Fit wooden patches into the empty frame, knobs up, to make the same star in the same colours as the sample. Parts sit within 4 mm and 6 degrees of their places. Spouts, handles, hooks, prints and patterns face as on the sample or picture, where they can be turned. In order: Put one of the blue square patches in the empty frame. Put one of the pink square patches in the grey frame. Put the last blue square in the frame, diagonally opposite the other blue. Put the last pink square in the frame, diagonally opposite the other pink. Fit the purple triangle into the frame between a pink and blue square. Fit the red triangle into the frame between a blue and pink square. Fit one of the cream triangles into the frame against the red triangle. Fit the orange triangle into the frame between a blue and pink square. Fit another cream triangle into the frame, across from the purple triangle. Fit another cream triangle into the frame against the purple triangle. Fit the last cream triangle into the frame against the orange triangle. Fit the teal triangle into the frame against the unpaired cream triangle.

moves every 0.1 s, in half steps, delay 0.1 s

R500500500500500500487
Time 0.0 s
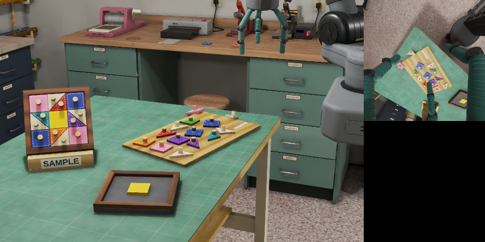C520 R558596673501600509587504452128e587500621

R498498500500504502500
R496496499500510502474
R493492497503522506500
R485488496506538511473
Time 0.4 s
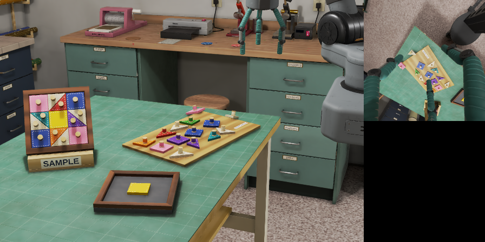C520 R557596673500600510585505447112e587500621

R481482495505554517500
R477478494503562520478
R475478494503564522500
R475478494502566524481
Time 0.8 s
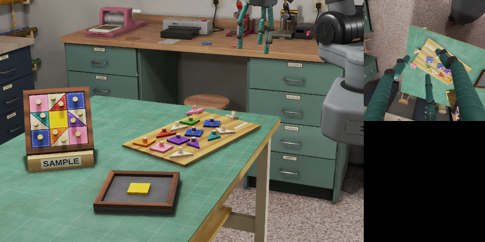C520 R552591672491598516549518414077e589498614

R475478496500566524500
R475478496498566525478
R473476498498566527500
R473476496497564529481
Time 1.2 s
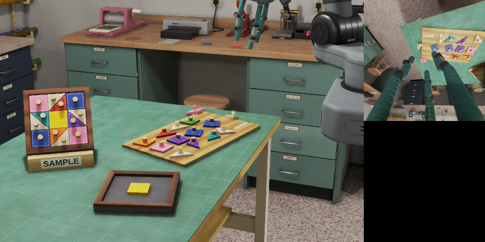C520 R547586671482596522497522402051e589496607

R473476498495562529500
R475476498493562530479
R476476500491562532500
R476474500489562532500
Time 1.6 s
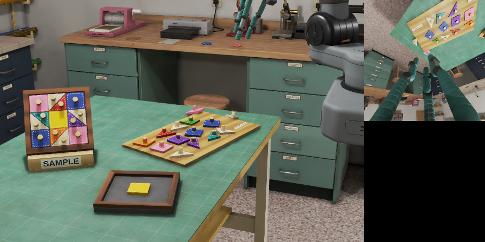C520 R541581670472592528448510415027e589496601

R476474500487560532500
R476474500485560535500
R476476502485560535500
R478476502483558535500
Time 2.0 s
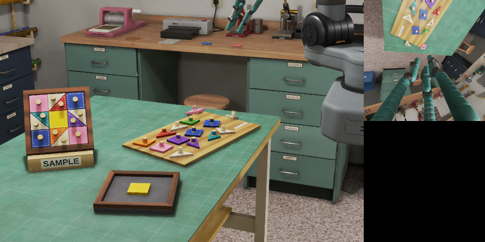C520 R536575671463587534416485448027e588495595

R478474500482556537500
R478474502482556537500
R480474503480554538500
R480474501478554540500
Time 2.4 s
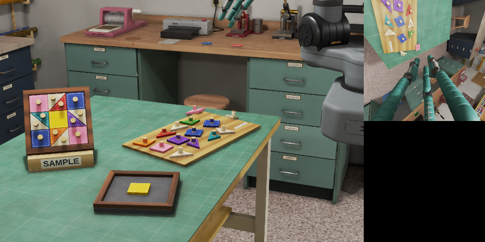C520 R531570671455581539411455491027e587495590

R480476501476552540500
R482476501476550540500
R484478501477544536500
R488482500480536529500
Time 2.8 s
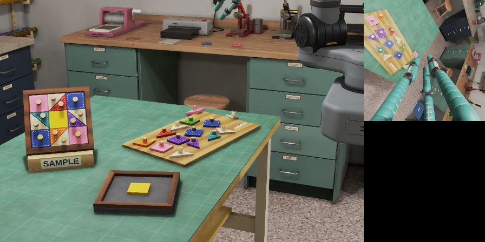C520 R527564671448574543432434532027e585495586

R492488501487524522500
R494494501494514513500
R498498500497506505500
hold
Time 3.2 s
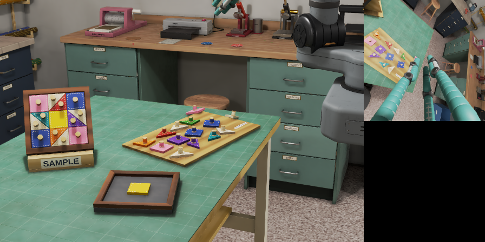C520 R525563671445571545445429545027e585495584

R500500500500500500500
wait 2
R500502500
R500508500e500508500
R500516500e500516500
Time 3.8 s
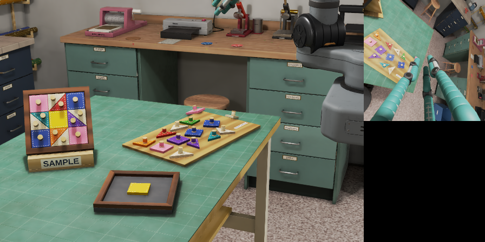C520 R525563671445571545445429545027e585496584

R500522500e500524500
R500530500e500532500
R500538500e500540500
R500544500e500542502
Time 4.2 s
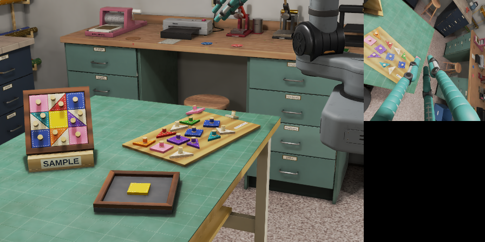C520 R525569671445571545445429545027e585500584

R500548500e501540504
R500550500e501540504
R500544500e498540502
R500538500e498540500
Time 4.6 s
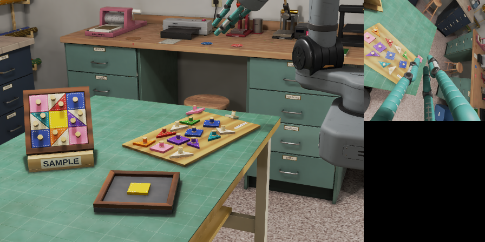C520 R525581671445571545445429545027e585512585

R500538500e500540500
R500540500e500540500
R500542500e500540500
R500540500e500540500
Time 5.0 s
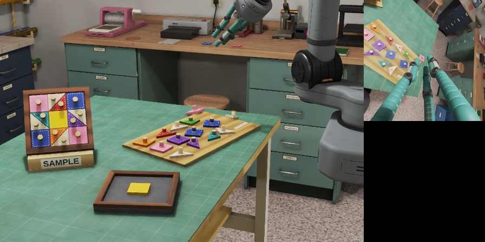C520 R525589671445571545445429545027e585520585

R500538500e500540500
R500540500e500540500
R500540500e500540500
R500538500e500540500
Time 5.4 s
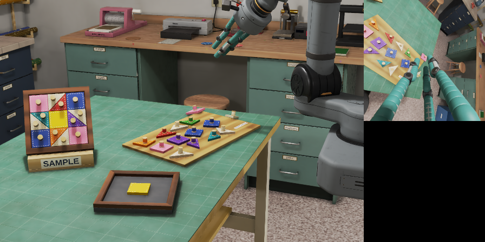C520 R525598671445571545445429545027e585529585

R500538500e500540500
R500542500e500540500
R500542500e500540500
R500538500e500540500
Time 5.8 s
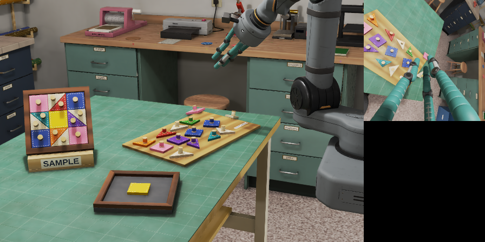C520 R525607671445571545445429545027e585538585

R500536500e500540498
R500540500e500540500
R500540500e500540500
R500542500e500540500
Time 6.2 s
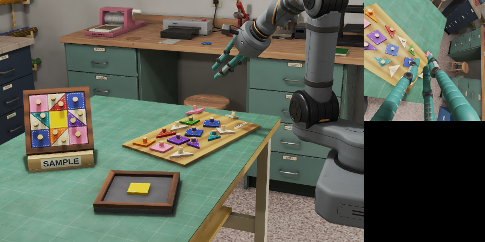C520 R525615671445571545445429545027e585545585

R500542500e500540500
R500538498e500540500
R500536500e500540498
R500540500e500540500
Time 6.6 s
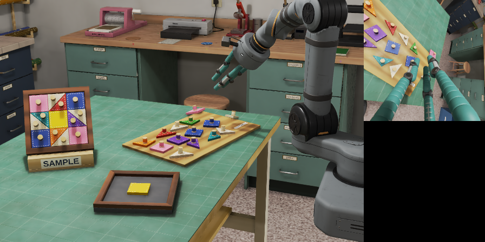C520 R525624671445571545445429545027e585556585

R500542500e500540500
R500542500e500540500
R500540500e500540500
R500540500e500540500
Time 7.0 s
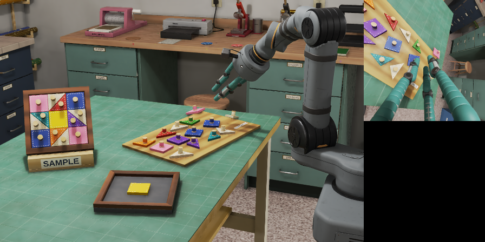C520 R525634671445571545445429545027e585565585

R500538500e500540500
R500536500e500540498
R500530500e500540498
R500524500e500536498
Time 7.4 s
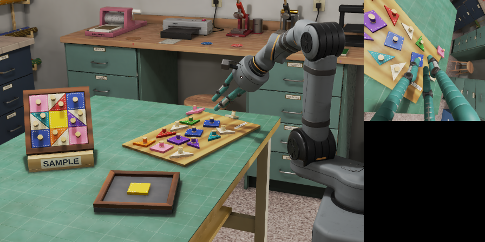C520 R525641671445571545445429545027e585574585

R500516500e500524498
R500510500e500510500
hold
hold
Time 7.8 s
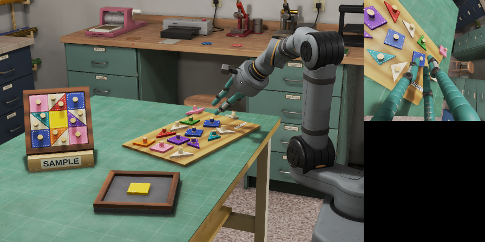C520 R525644671445571545445429545027e585577584

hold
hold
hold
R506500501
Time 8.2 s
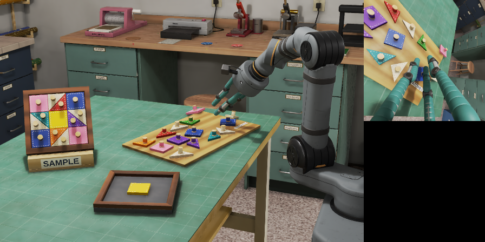C520 R525644671445571545445429545027e585577584

R514498502
R529496501
R541496504498502500500
R550500506
